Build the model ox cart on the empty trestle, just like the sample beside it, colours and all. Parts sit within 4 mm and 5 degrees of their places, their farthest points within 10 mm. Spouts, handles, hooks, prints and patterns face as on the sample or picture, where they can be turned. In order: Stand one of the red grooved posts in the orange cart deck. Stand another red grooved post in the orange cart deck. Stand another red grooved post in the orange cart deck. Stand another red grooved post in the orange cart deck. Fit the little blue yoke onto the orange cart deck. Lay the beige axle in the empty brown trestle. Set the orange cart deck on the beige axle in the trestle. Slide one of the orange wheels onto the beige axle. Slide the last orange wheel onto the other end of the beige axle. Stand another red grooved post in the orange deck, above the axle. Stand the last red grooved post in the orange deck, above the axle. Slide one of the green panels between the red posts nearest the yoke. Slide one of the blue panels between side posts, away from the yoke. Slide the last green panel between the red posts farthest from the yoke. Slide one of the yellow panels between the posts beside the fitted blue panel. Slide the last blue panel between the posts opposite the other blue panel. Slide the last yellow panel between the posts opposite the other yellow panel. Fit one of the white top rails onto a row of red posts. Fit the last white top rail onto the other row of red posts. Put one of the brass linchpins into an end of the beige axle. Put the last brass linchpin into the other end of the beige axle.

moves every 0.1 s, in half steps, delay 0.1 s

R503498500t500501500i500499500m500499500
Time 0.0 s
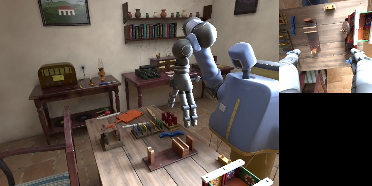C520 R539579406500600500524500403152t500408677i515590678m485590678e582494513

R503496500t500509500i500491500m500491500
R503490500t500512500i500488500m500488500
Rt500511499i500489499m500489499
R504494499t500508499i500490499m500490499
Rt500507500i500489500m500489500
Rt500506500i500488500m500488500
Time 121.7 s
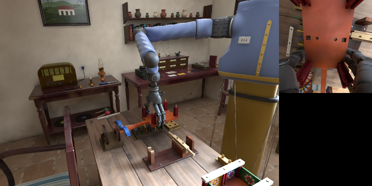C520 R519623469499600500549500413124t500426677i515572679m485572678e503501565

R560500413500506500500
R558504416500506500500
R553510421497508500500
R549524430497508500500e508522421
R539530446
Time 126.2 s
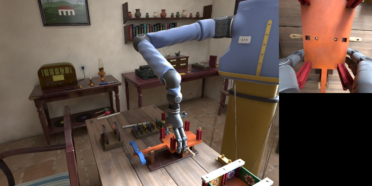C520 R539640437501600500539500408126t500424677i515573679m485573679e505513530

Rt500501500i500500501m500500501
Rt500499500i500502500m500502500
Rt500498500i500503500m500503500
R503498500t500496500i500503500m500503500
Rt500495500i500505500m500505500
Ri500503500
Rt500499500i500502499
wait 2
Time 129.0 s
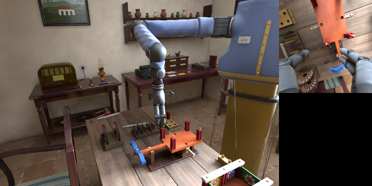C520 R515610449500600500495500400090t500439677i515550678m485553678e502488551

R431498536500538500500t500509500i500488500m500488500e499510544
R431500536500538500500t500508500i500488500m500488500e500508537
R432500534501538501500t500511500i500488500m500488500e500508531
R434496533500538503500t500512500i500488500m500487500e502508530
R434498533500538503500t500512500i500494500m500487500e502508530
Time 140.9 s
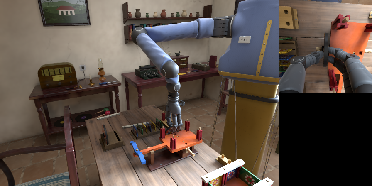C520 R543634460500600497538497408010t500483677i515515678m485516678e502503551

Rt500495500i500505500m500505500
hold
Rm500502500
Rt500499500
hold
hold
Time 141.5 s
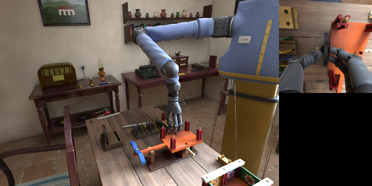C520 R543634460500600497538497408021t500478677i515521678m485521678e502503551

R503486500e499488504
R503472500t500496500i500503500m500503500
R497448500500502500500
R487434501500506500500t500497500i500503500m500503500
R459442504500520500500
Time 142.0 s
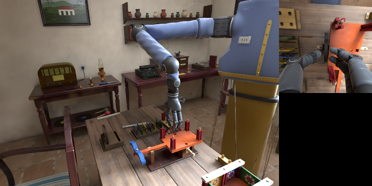C520 R542627460500600497537497407026t500474677i515523678m485523678e502499552

R432462509503532500500e499480538
R414480508501538501500e502484535
R412494506500538500500
R412500509500538500500
R412500509501538501500
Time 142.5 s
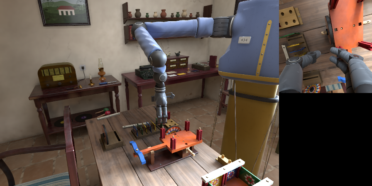C520 R519620463500600497504497400028t500474677i515524678m485524678e502494563

R414500508501538501500
R414500508501538501500e500504511
R414500510501538501500e500502508
R415498509501538501500e499506504
R415500509500538503500e500506503
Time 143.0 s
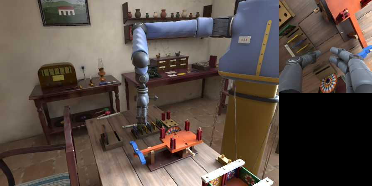C520 R498621465500600499472499404028t500474677i515524678m485524678e502494565

R414500508499538501500
R414498508499538501500
R412500509501538501500
R415500509501538501500
R414500508501538501500e498508473
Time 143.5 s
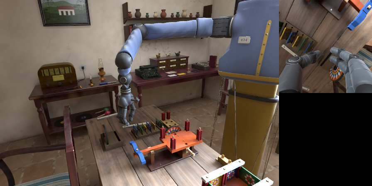C520 R471622468500600499438499422028t500474677i515524678m485524678e502497564

R414498508500538503500
R414498508500538503500
R421502509500536500500
R425500507499534501500
R435504506500528503500
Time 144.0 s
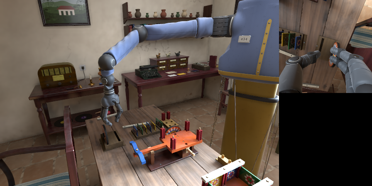C520 R450623470501600499417500445028t500474677i515524678m485524678e502499558

R451508504501522501500
R463510503501518501500
R476510502500512503500
R487508501500506503500
R497504503
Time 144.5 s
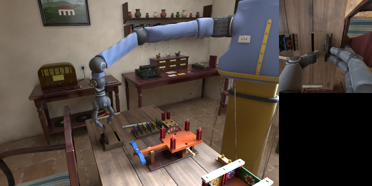C520 R438626471500600500408500460028t500474677i515524678m485524678e502503551

hold
hold
R503496500500502500500
hold
hold
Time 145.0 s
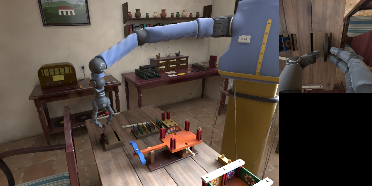C520 R438627471500600500408500461028t500474677i515524678m485524678e502503551

hold
R503506500
R501516501499500501500
R501526501
R503526500
R504522499
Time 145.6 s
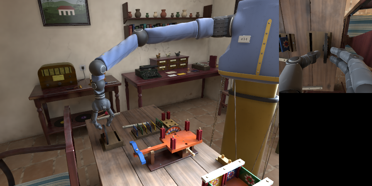C520 R437631471500600499408500461028t500474677i515524678m485524678e503506550

R504514501
R504506501
hold
hold
Rt500504500i500495500m500496500
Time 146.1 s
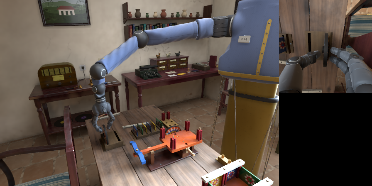C520 R437635471500600499408499461028t500474677i515524678m485524678e503508550

Rt500505500m500495500
Rt500505500i500494500m500495500
Rt500505500i500494500m500495500
Rt500505500i500494500m500495500
Rt500505500i500494500m500495500
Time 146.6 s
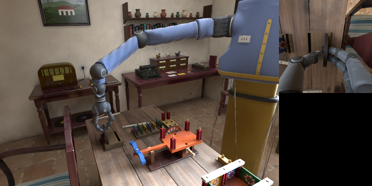C520 R437635471500600499408499461013t500481677i515516678m485517678e503508550

Rt500505500i500494500m500495500
Rt500501500i500499500m500495500
Rt500504498i500496498m500497499
Rt500511495i500491496m500493497
R503496500t500518492i500486494m500488495
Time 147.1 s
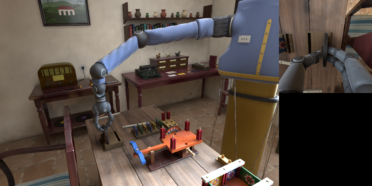C520 R437635471500600499408499461008t500483677i515514678m485514678e503508550

Rt500519491i500485493m500486494
Ri500484494
Rt500518492m500486494
hold
hold
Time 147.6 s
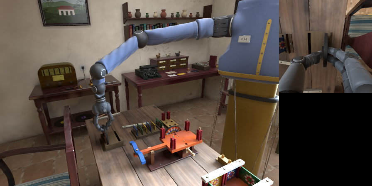C520 R437635471500600499408499461006t500485676i515513678m485513678e503508550

R504486501
R504470501
R503446500
R503426500e497466497
R504408501
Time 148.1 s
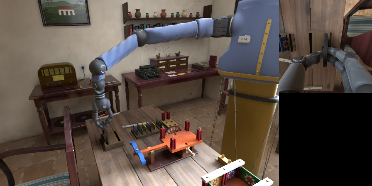C520 R437625471499600499408499461006t500485676i515513678m485513678e502503552

R504392499
R504390499e497442497
R506390497503498500500e500430492
R514392494503496500500e501442493
R527398487501492499500e504444499
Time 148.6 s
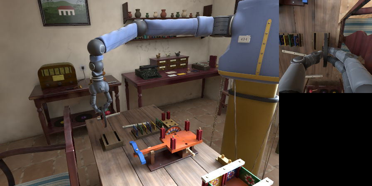C520 R438600471499600499408498460006t500485676i515513678m485513678e502489556

R549416479501484499500e507428493
R573438469501476499500e508428489
R590460457501470499500e506456489
R596486457501466499500e503482489
R600498456501466499500
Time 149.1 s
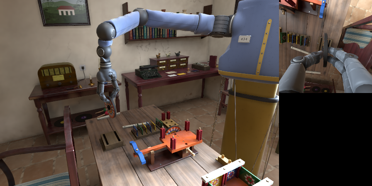C520 R457584462499600499420499440005t500485676i515513678m485513678e504471557

R599498454500466500500e503482477
R599498454499466499500e506468472
R602496454500464497500e504478467
R602496454501466499500e503490466
R602498454501466499500e503492463
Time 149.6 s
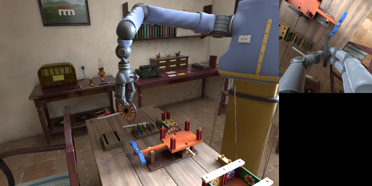C520 R483584449499600500443499418005t500485676i515513678m485513678e505465551

R602496454500466497500e503494460
R602496454499466499500e503498460
R600498453500466500500e504496456
R599496454500466500500e505498449
R599496454501466499500e507494448
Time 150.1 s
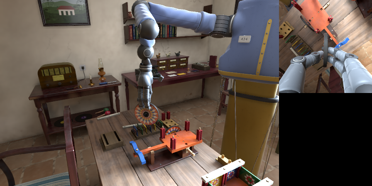C520 R507584438498600500469499405005t500485676i515513678m485513678e506462542

R596498457500468497500e508496446
R564498473500478497500
R525496491
R504496501
hold
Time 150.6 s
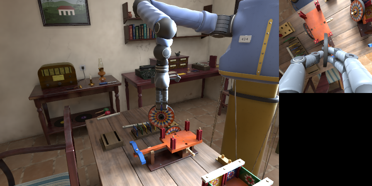C520 R522584431499600500487500401005t500485676i515513678m485513678e508460531

hold
hold
R504496496
hold
hold
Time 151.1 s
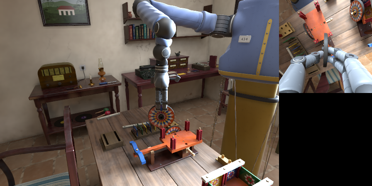C520 R522584431500600500487500401005t500485676i515513678m485513678e508461531

hold
R542498483499486501500
R582498463499472501500e512494445
R603496450501464501500e519490424
R604496451501466501500e519496426
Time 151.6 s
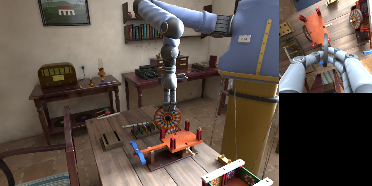C520 R532584426499600499500499400005t500485676i515513678m485513678e509460526

R602498454500466500500e521498431
R597504459500466500500e524498428
R590522463500468500500e522514426
R583544464499472499500e519530429
R561572473499480499500e512548442
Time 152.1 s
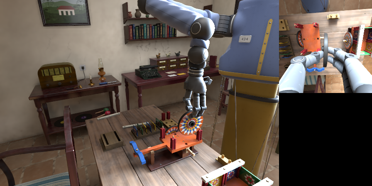C520 R560589413499600500533500406005t500485676i515513678m485513678e517460501

R537590483500488500500e505562455
R518604493500494500500e500574466
R507602499499498499500e497574477
R503600503e496572487
R501592504e499568487
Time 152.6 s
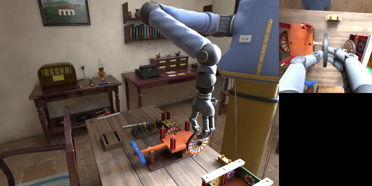C520 R564616411499600500539500408005t500485676i515513678m485513678e518477491

R504580501e499560490
R503562500i500484493e500548492
R503550500
R503532500
R503516500
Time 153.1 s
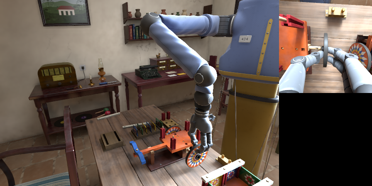C520 R564633411499600500538500408005t500485676i515513678m485513678e518489489

R503506500
R503500500
hold
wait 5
R503498503
hold
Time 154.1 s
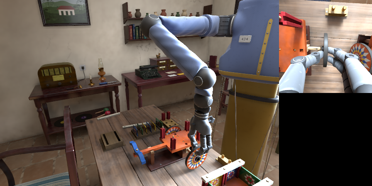C520 R564634411499600499538500408005t500485676i515513678m485513678e518490489

hold
hold
R503498503
R503496506497502500500
R503496508496502499500
R501496510496502499500
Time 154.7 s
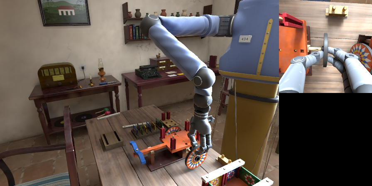C520 R564634412500600498538498407005t500485676i515513678m485513678e517490491

R500496508497502497500
R500496508
R499498510
R499498510
R499496510
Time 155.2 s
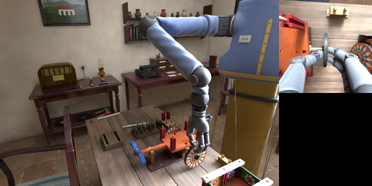C520 R563634414501600496537496407005t500485676i515513678m485513678e515490494

R500496508
R500496508
R500498508
R500496506
R500496503
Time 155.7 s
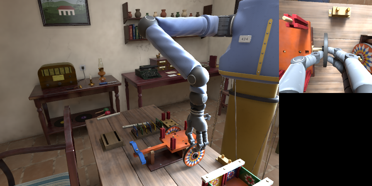C520 R562634417501600496537496407005t500485676i515513678m485513678e514490497

hold
hold
hold
R501498507e496496501
R497498514
R494496520
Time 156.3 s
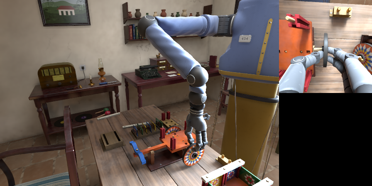C520 R562634418501600496537496407005t500485676i515513678m485513678e514489498

R494498525
R492496525
R492496523
R496496518501500501500
R500498511
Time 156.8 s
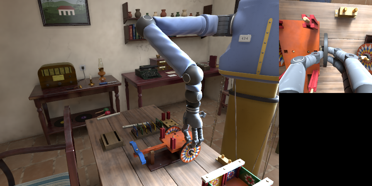C520 R559634424501600497537496407005t500485676i515513678m485513678e511489504

R501498504
Rt500513495i500487495m500489496
Rt500504498i500496498m500496498
Rt500499500i500501500m500501500
Rt500498500i500502500m500502500
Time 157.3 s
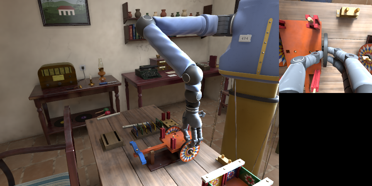C520 R559634425501600497537497407008t500483676i515513679m485514678e511489504

Rt500497500i500503500m500503500
Rt500496500i500504500m500504500
Rt500495500i500507500m500505500
Rt500497500
Rm500503500
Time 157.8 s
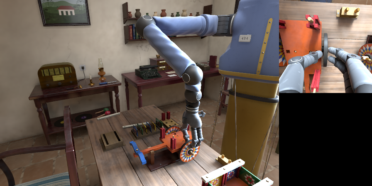C520 R559634425501600497537497407020t500478677i515520679m485520678e511489504

hold
hold
Ri500500499
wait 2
R503486500
R503472500
R501450501
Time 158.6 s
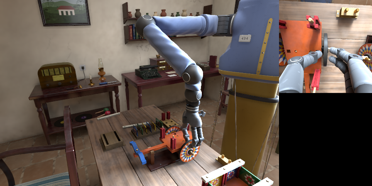C520 R559632425501600497537497407021t500478677i515522678m485521678e511489504

R500432508
R495436540500504500500
R489454576500508500500e478474582
R482478600500510500500e475486599
R481496605501510499500e475498605
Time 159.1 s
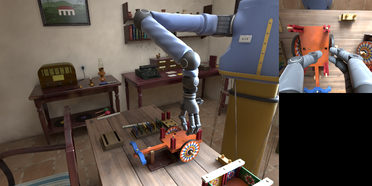C520 R557619436500600496533496406021t500478677i515522678m485521678e508480515

R481506605501510499500e479508603
R482512603501510499500e484512605
R482510603501510499500e488512609
R482510603501510501500e491516615
R482510603501512501500e495514619
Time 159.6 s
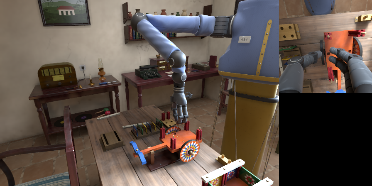C520 R550622466501600496523496403021t500478677i515522678m485521678e503482550

R482510606501512499500e502512620
R482508603501510499500
R482512603500510500500
R482512603500510500500
R481510605501510501500e529516633
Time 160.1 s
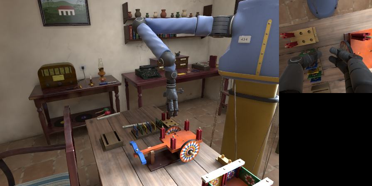C520 R545626495501600495513495401021t500478677i515522678m485521678e505486584

R482510603501510501500e536514629
R484512599501510499500
R485516592501510499500e550542631
R486522585500508500500
R489526571501508501500e551550599
